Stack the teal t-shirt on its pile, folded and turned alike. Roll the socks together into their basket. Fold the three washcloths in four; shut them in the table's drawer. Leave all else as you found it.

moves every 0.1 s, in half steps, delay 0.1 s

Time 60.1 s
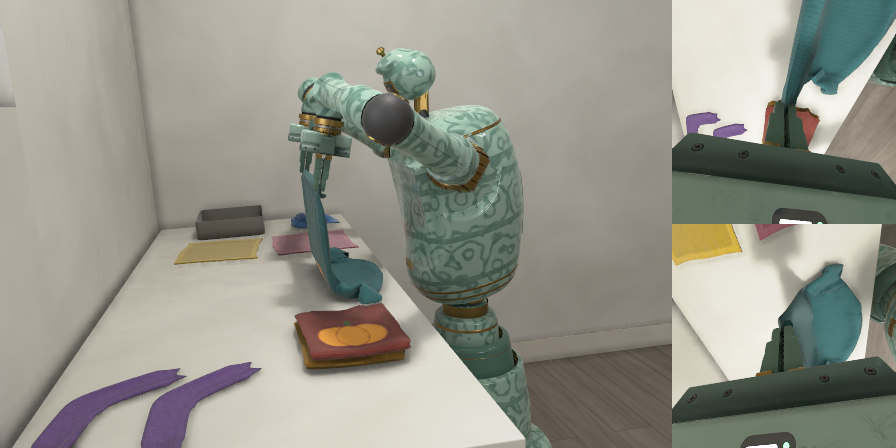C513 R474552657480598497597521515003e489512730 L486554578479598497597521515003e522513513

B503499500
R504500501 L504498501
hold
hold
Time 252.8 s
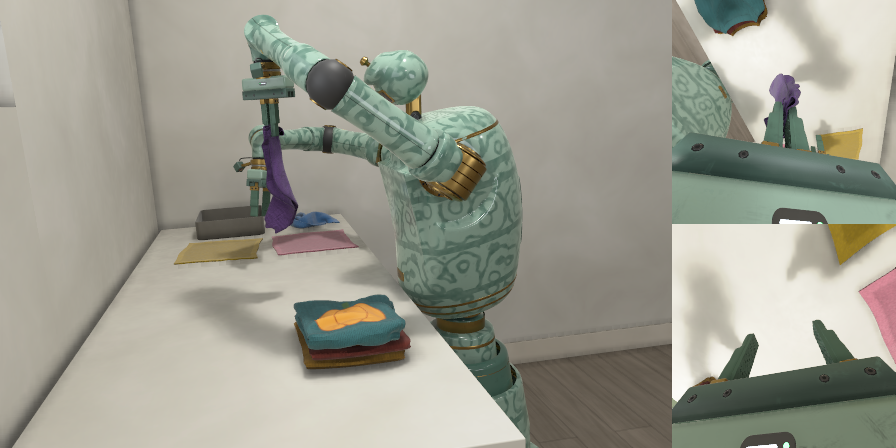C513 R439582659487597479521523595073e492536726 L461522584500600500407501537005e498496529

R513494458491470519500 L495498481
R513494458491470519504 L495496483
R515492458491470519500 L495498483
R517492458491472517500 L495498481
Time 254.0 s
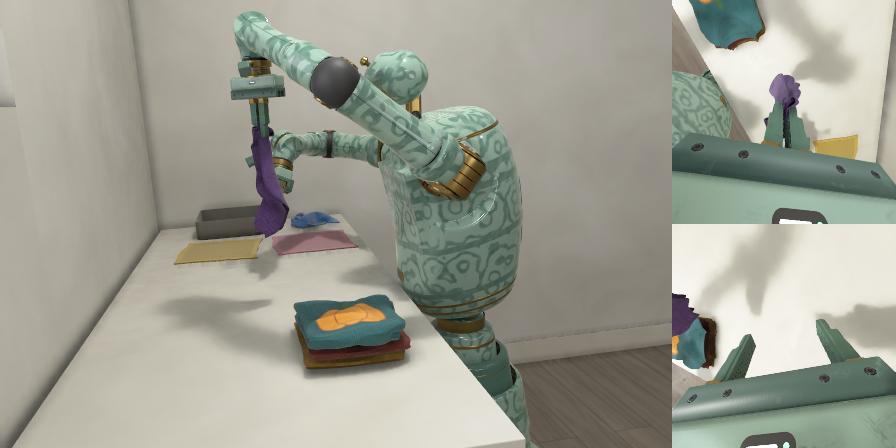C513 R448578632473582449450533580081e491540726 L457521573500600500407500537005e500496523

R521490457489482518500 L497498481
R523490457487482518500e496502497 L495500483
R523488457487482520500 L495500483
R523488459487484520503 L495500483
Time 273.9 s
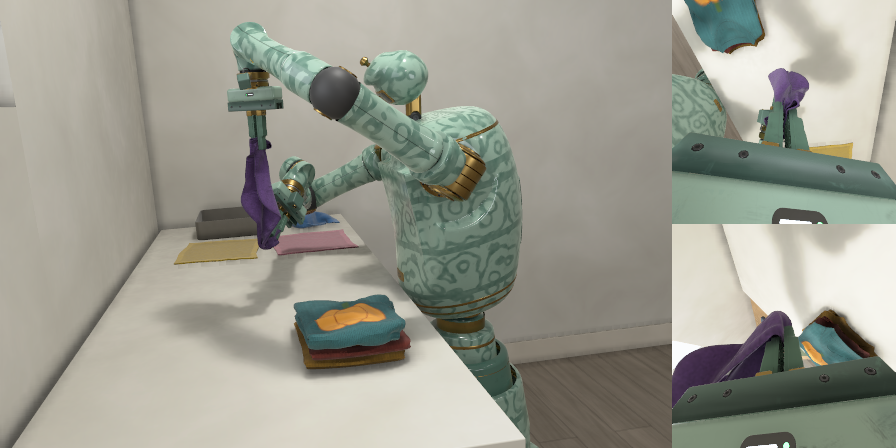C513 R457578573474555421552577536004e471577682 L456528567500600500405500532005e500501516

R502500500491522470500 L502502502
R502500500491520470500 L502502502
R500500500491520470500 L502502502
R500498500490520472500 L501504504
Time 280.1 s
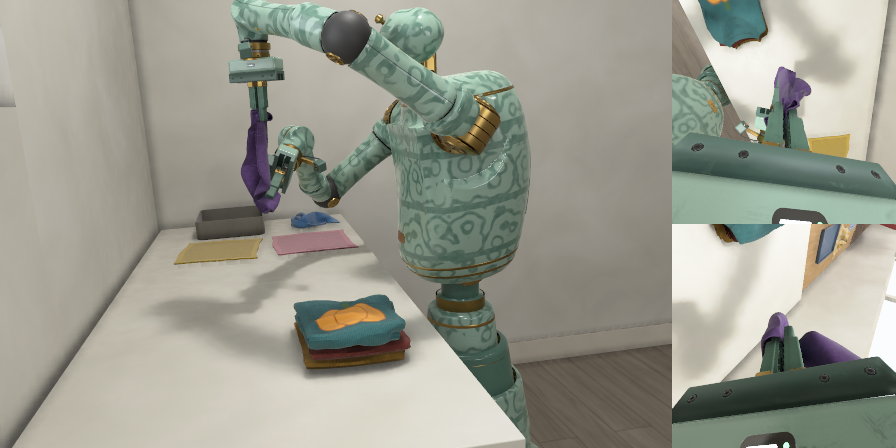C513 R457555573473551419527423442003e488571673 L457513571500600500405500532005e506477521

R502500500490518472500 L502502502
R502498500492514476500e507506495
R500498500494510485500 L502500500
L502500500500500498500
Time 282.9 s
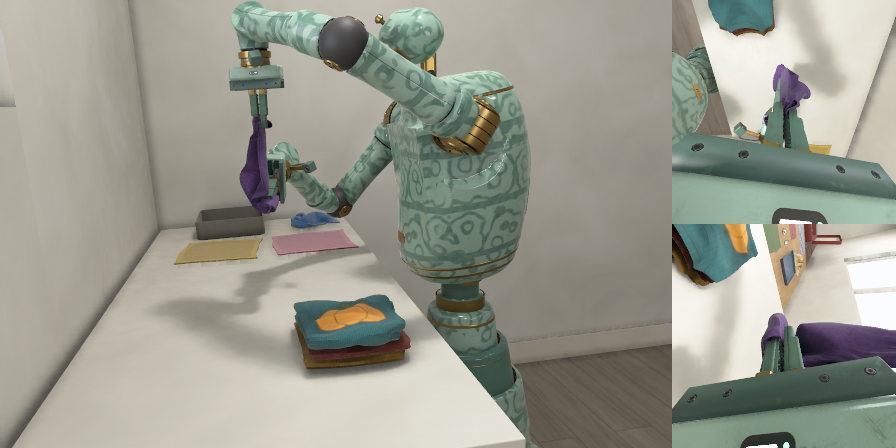C513 R457556572492531405508405468003e496579674 L457517572500600500400500510005e505479520

hold
Re494494509
Re478474533
Re463452555
R502500502e456438562
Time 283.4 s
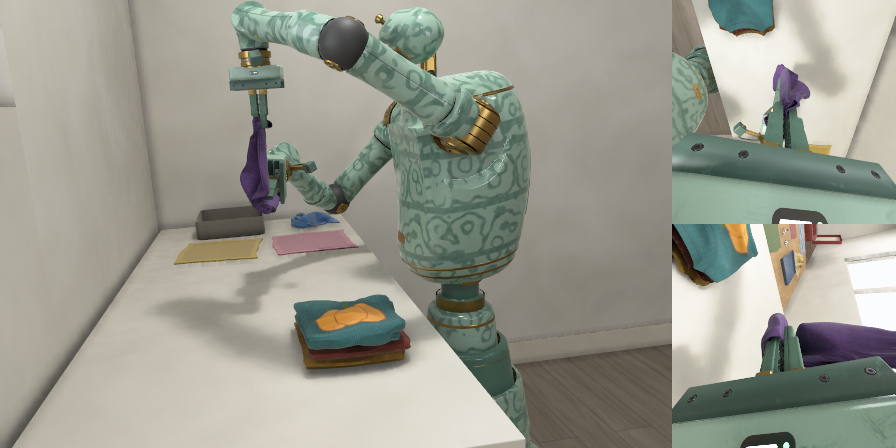C513 R457556572492531405508405468003e494577677 L457517572500600500400500510005e505479520

Re456430558
R500502502e459422550
R499500504e463418543
R501500504e466416535
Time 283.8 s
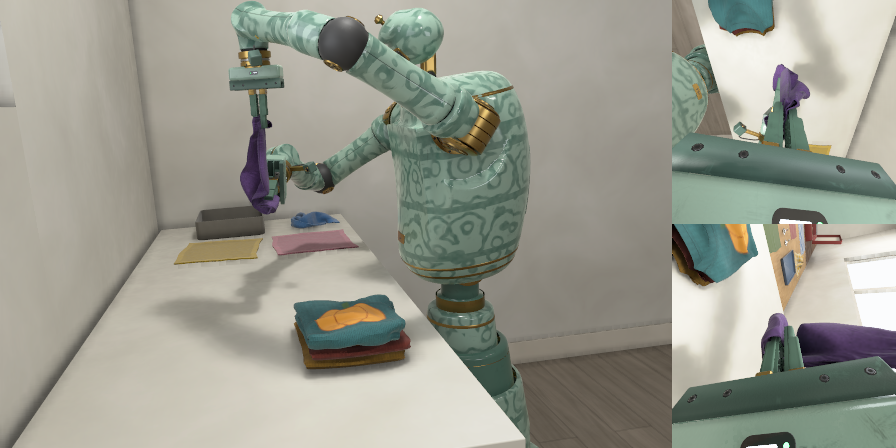C513 R457556572492531405508405469003e485562688 L457517572500600500400500510005e505479520

R502500502e469414527
R500500502e473412518
Re476412510
R502500502e479412505
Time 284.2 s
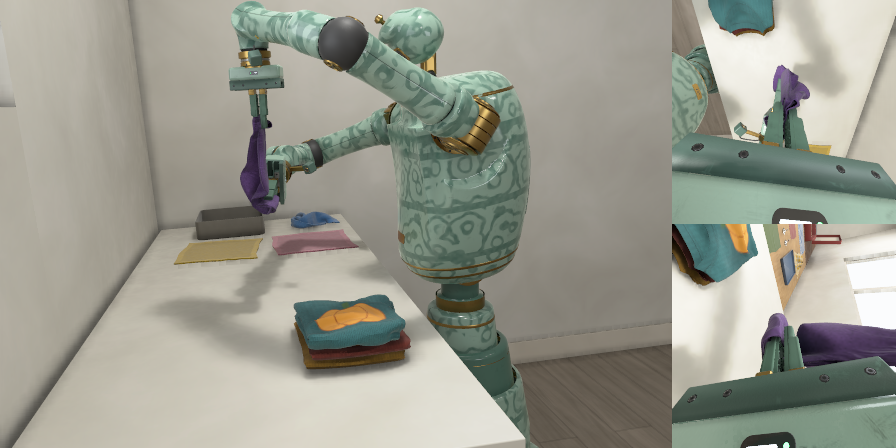C513 R457556572492531405508405469003e478544694 L457517572500600500400500510005e505479520

R502502502e482410499
R502502502e485410490
R500500502e490420486
Re494444487
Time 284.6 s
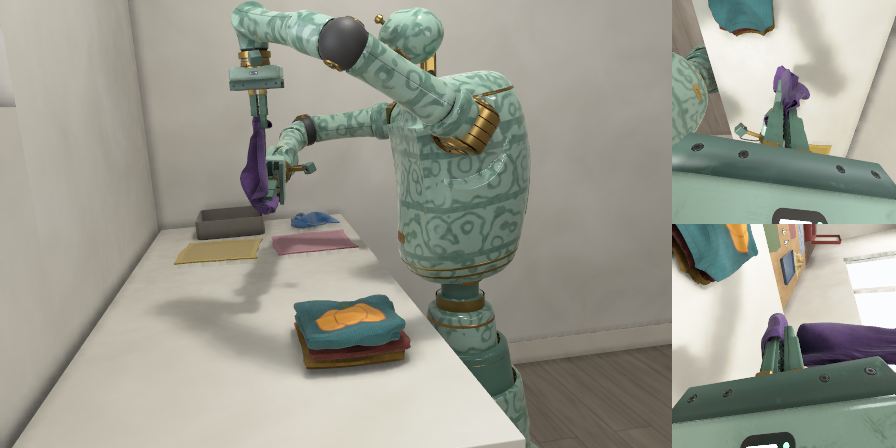C513 R457556572492530405508405469003e475525694 L457517572500600500400500510005e505479520

hold
R504502501
Re500498500
hold
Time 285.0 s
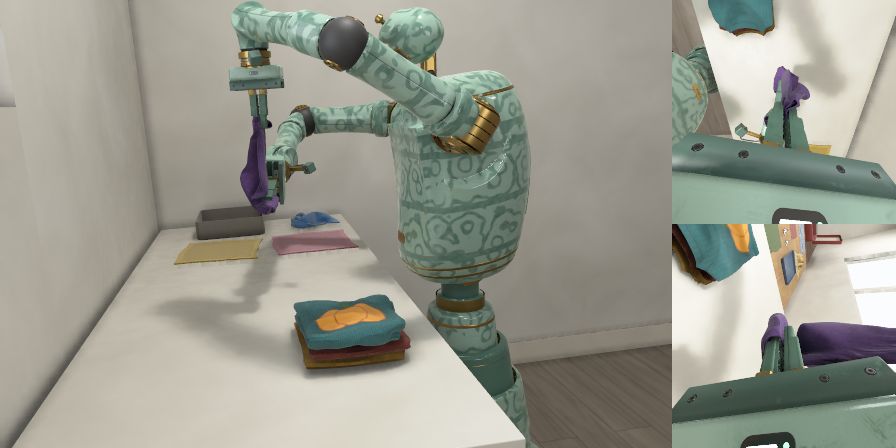C513 R457556573492531405508405469003e474518693 L457517572500600500400500510005e505479520

hold
hold
hold
R500498500499502492500
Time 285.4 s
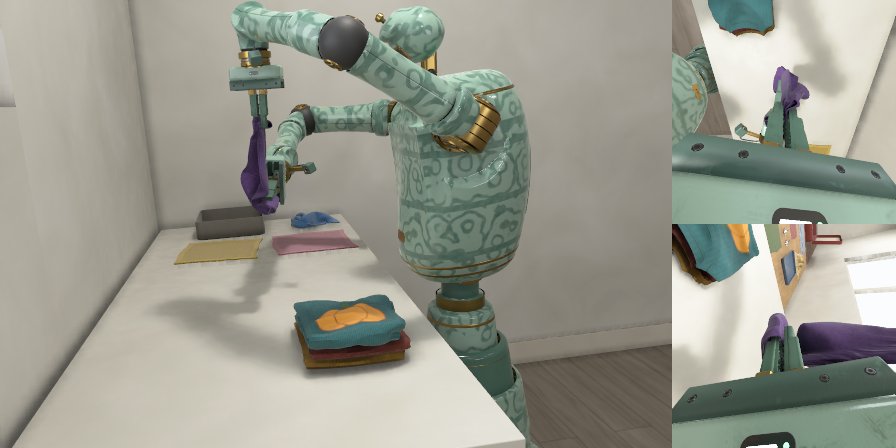C513 R457556572492531405508405469003e474518692 L457517572500600500400500510005e505479520

R502498500499506484500 L502500500
R502500500498508475500e500496498 L502504500
R500500500499510469500e501488496 L502506500
R500498500498512465500e499490496 L502506500
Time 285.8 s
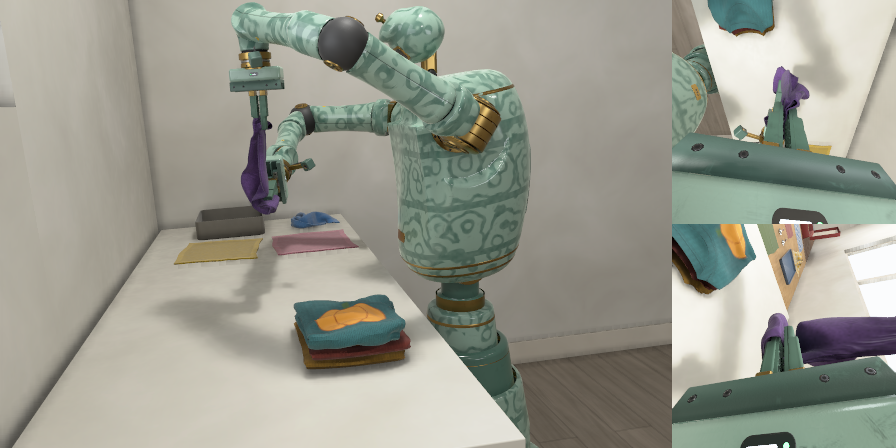C513 R457556573492531405494405470003e474517692 L457518572500600500400500510005e505479520

R502498500498512465500 L502506500
R502500500498512465500 L502506502
R500500500498512465500 L500504502
R500500500498512465500 L500504500
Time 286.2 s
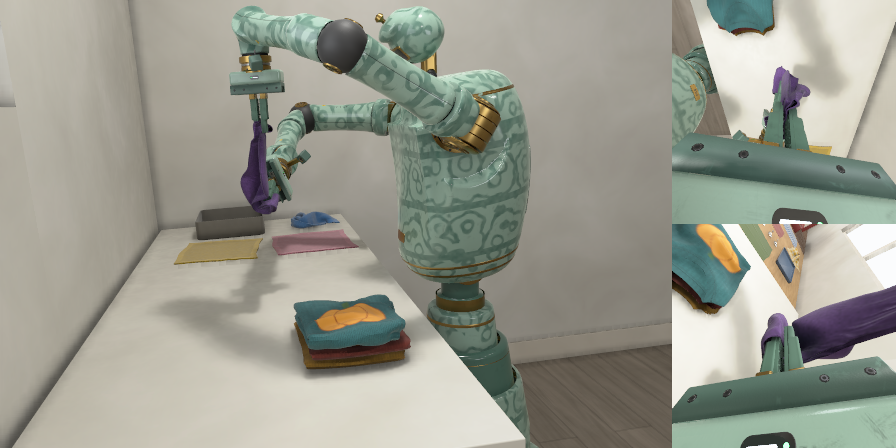C513 R457556572492531405467410473003e474516692 L457519572500600500400500509005e504480519

R502500500497512467500 L502506500
R502498500497512467500 L502506500502500500500
R502498500498512465500 L502506500
R500500500498512465500 L502506500
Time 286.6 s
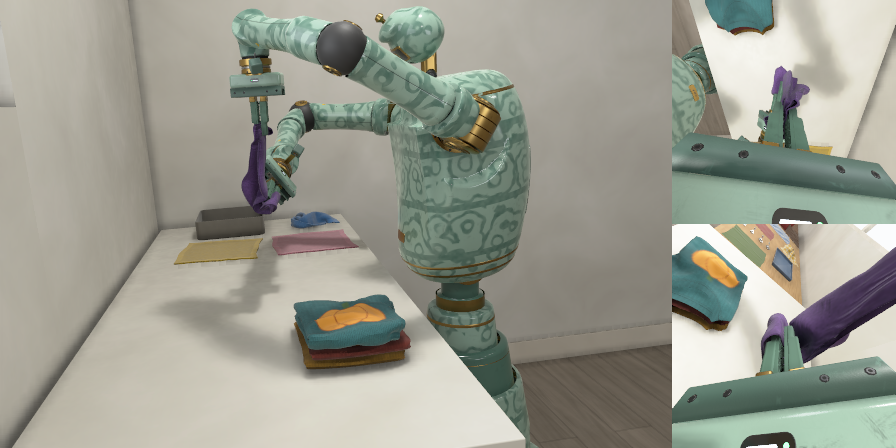C513 R457556572492531405443420479003e474515692 L457521572500600500400500510005e504481519

R500500500497512467500 L502506500
R502498500498512465500 L502504500
R502498500498510465500 L502504500
R500500500498510465500 L502504500
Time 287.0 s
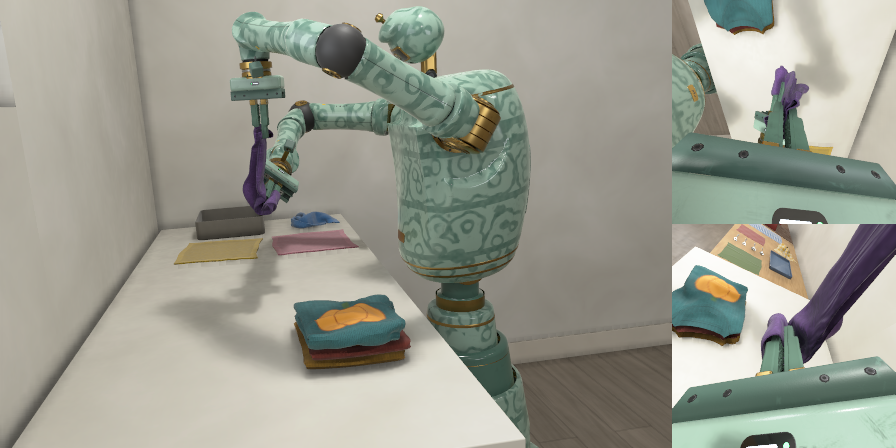C513 R457556572492531405423437486003e474515692 L457522572500600500400500510005e504482518

R500500500497512467500 L500506500
R502498500497512467500 L500506500
R502500500498512465500 L502506500
R502500500498512465500 L502504500
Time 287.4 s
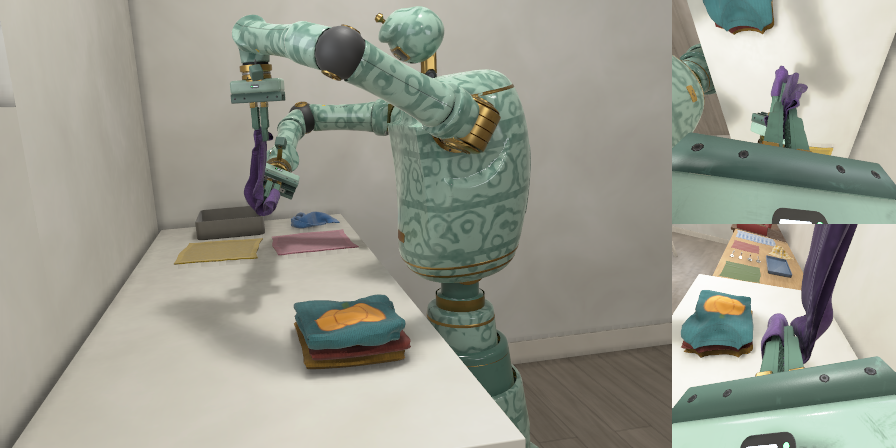C513 R457556572492531405409458494003e474516692 L457524572500600500400500510005e503483518

R500500500498512465500 L500504500
R500500500498512465500 L500506500
R502500500498512465500 L502506500
R502500500497512467500 L502504500
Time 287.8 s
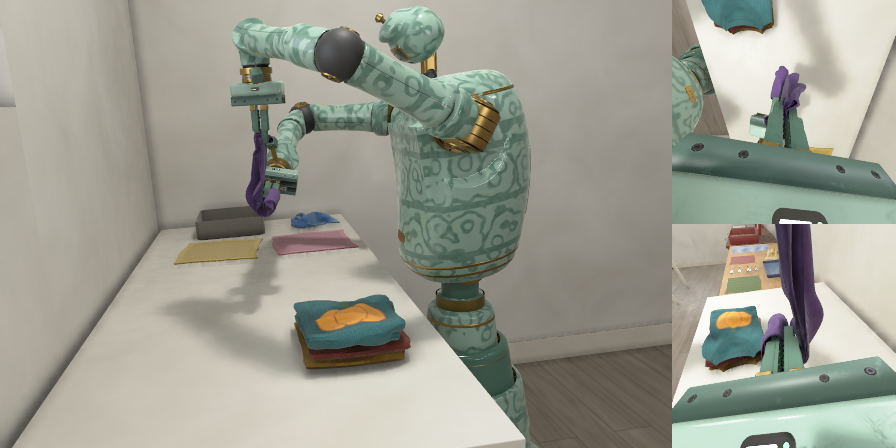C513 R457556572492531405401483503003e474516692 L457525572500600500400500510005e503484517

R502500500497510467500 L502504500
R500500500498508473500 L502504500
R500498500499506482500
R502498500499504492500
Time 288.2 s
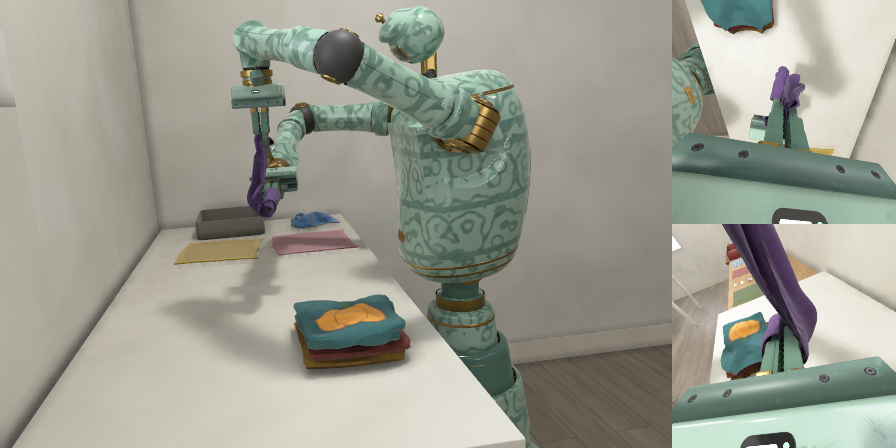C513 R457556572492531405401504509003e474517692 L457526572500600500400500510005e503485517

hold
hold
hold
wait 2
R500500500499502492500 L502500498
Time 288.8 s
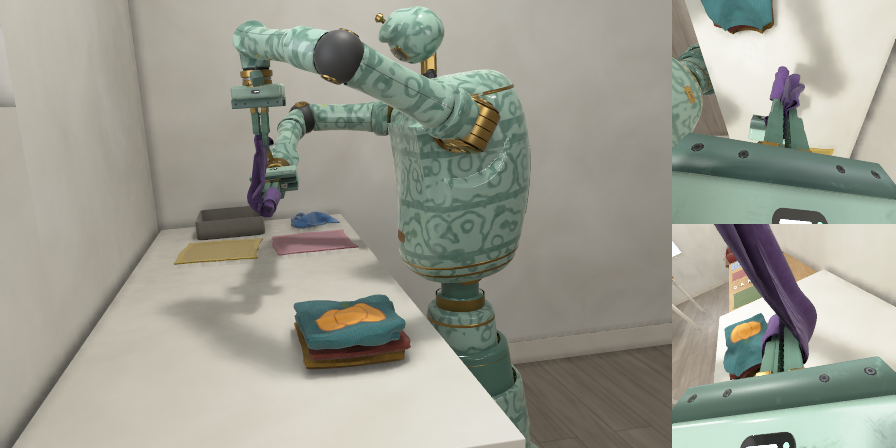C513 R457556572492531405401506510003e474516692 L457526572500600500400500510005e503485517

R500500500499506482500 L500504498
R500498500498508473500 L500506498
R502498500497510469500 L500506498
R502500500497512467500 L503506496
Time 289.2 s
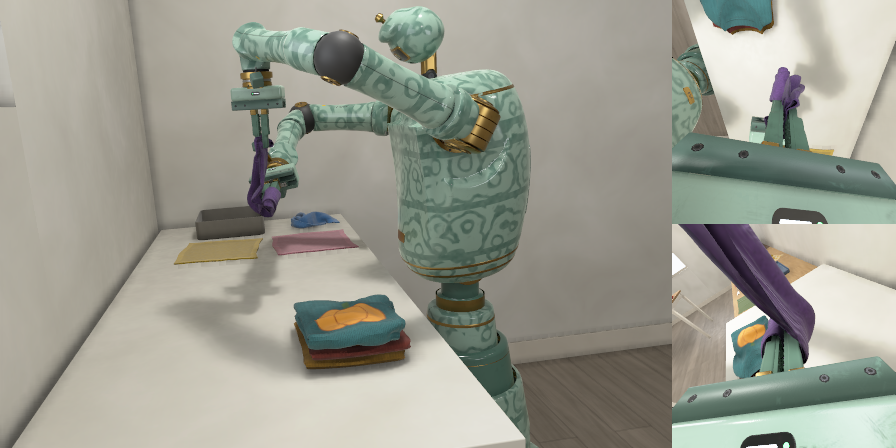C513 R457556572493531405403520514003e474516692 L457527572500600500400500510005e503485516

R502500500497512467500 L503506496
R500498500497510467500 L500506498
R500498500498510465500 L500506498
R500500500498512465500 L500506498
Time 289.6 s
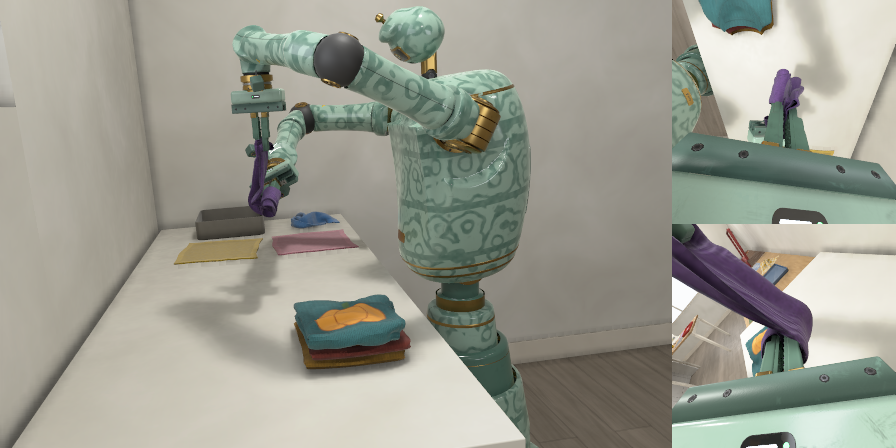C513 R457556572493531405412543521003e474516692 L457529571500600500400500510005e502486516

R502500500497512467500 L502506498
R502498500497512467500 L502506498
R502498500497512467500 L500506498
R502500500497512467500 L500506498
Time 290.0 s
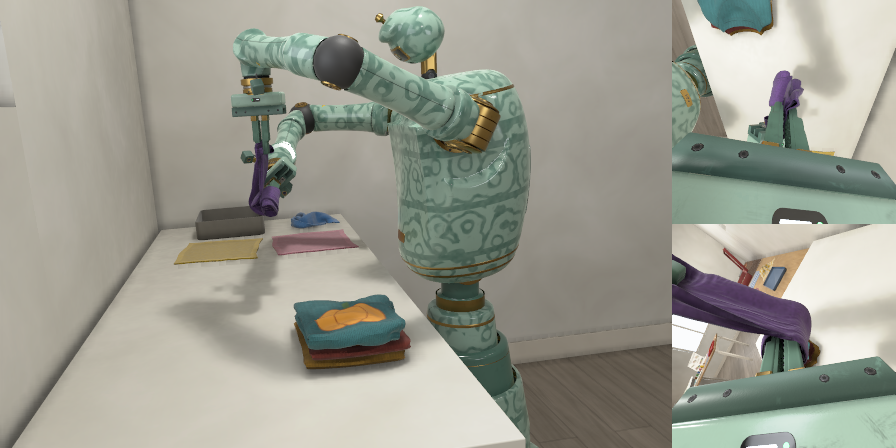C513 R457556572492531405428564527003e474516692 L457531571500600500400500510005e502487515

R502500500497510467500 L502508498
R500500502498510465500 L502508500
R500500502498512465500 L502506500
R500500500497512467500 L502506500
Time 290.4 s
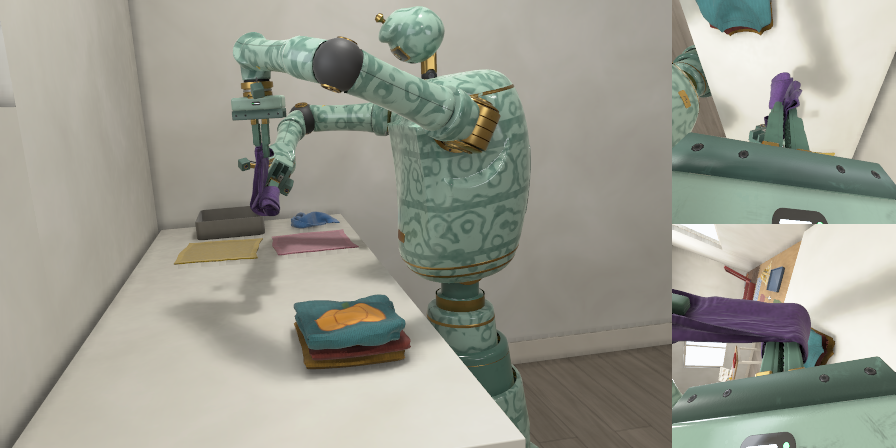C513 R457556573493531405448580530003e474517692 L457533571500600500400500510005e502488514

R502498500497512467500 L502506498
R502498500497512467500 L500506498
R502500500497512467500 L500506500
R500500500498512465500 L502506500
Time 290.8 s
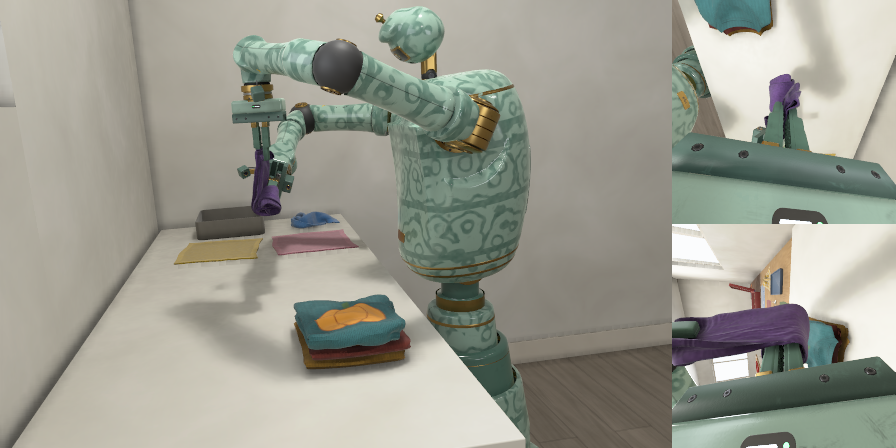C513 R457556573492531405472591532003e474517692 L457534570500600500400500510005e502489514

R500500500498510465500 L502506500
R502498500497510467500 L502506500
R502500500497512467500 L502506500
R502500500497512467500 L500506500
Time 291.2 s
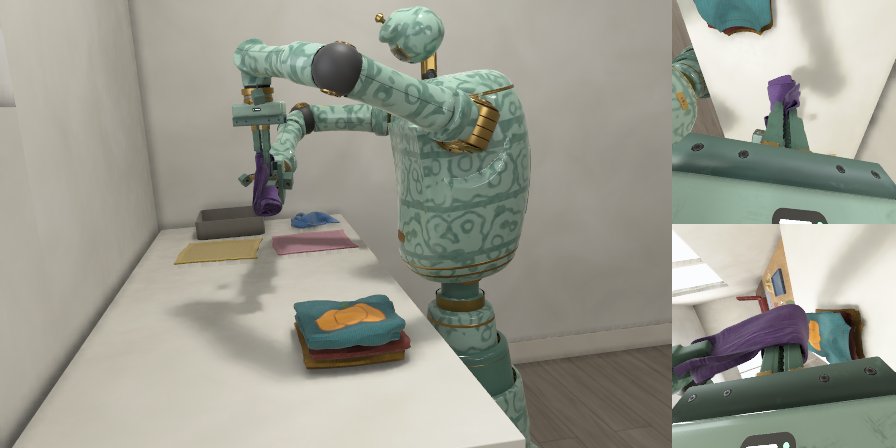C513 R457556572493531405498595531003e474517692 L457536570500600500400500510005e502490513

R502500500497512467500 L500506500
R502498500497512467500 L502506500
R500498500497510467500 L502504500
R500498500498508473500 L502502498
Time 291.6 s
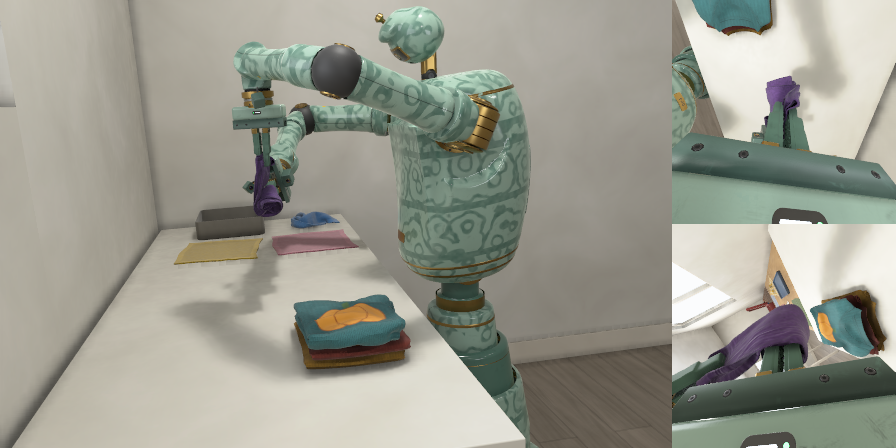C513 R457556572493531405524593528003e474517692 L457537570500600500400500510005e501491513

R502500500499506482500 L500502498
R502500500
hold
hold
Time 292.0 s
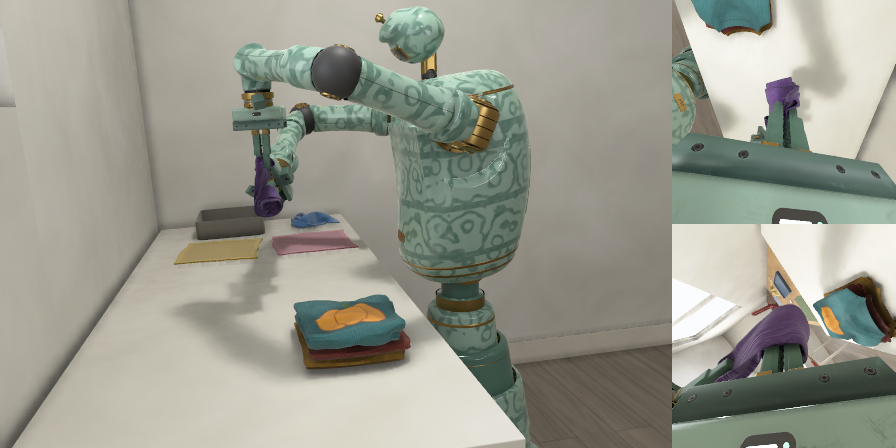C513 R457556572493531405535590526003e474517692 L457538570500600500400500510005e501492513

hold
hold
R500498500
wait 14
R502500502501502496500 L506502501
R502500502499504492500 L512504500498500500500
R502498500500504490500 L516506501
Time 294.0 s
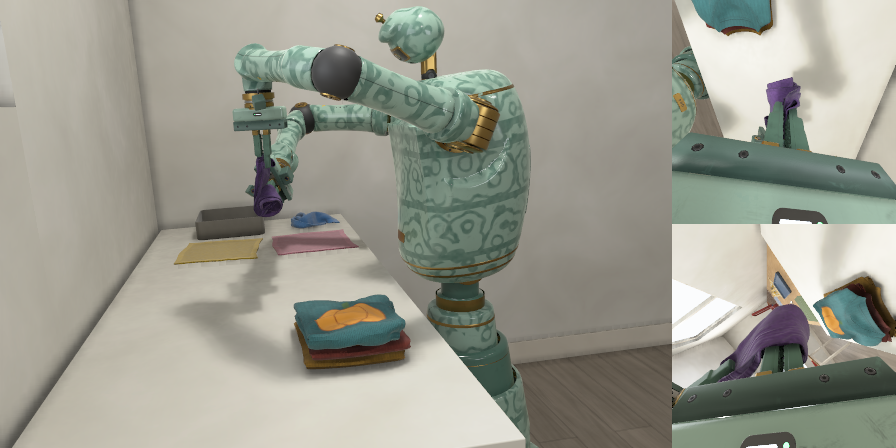C513 R457556573493531405536589526003e474516692 L457538570500600500400500510005e501492513

R502498500500504490500 L518508501
R502498500500504488500 L518510501
R502500500498504488500 L518512501
R502500500498504488500 L518514501
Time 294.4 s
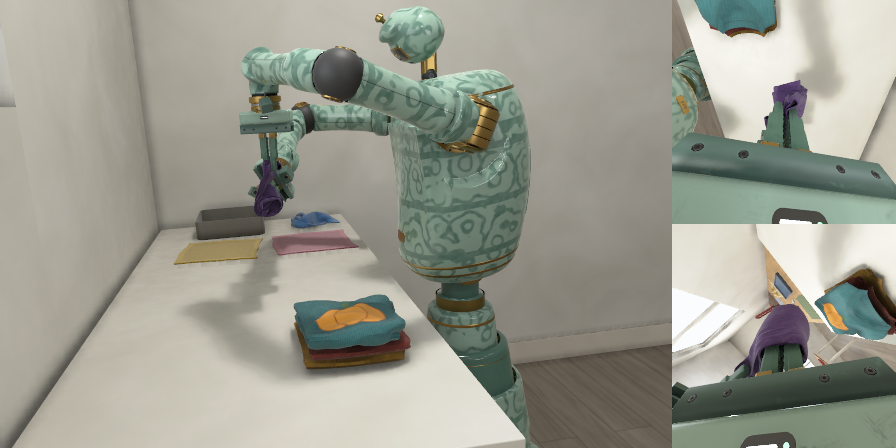C513 R457555573493531405544586525003e474516692 L461540570500600500400500510005e502493511

R500500500500504488500 L518514501
R500498500500504488500 L518512501
R500500500500506488500 L518514503
R502500502498506488500 L516516503
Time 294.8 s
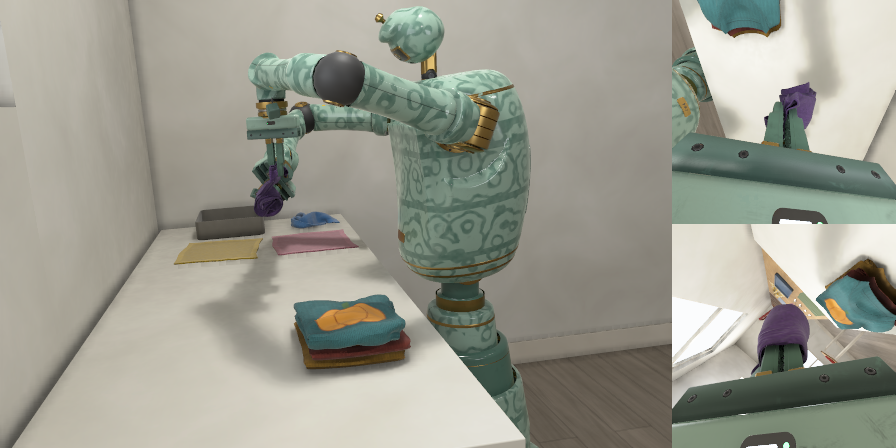C513 R457555572493531405552582523003e474516692 L464544571500600500400500510005e502495509

R500500502498504488500 L514516502
R498500502500504488500 L514514502
R498498500500504490500 L514516502
R500498502500504490500 L514518502
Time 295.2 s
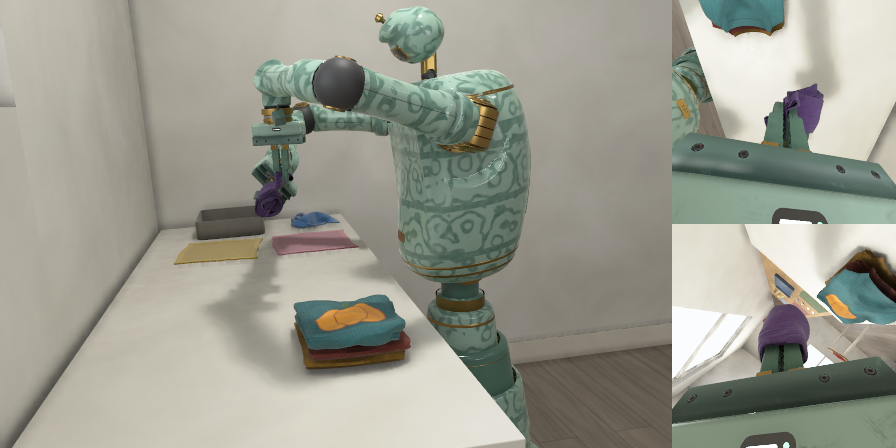C513 R457556573493531405560578521003e474516692 L467547571499600500400499510005e502497508

R498500502500504490500 L512518504
R498498502499504492500 L510514504
L508510503
R496498501 L508506501
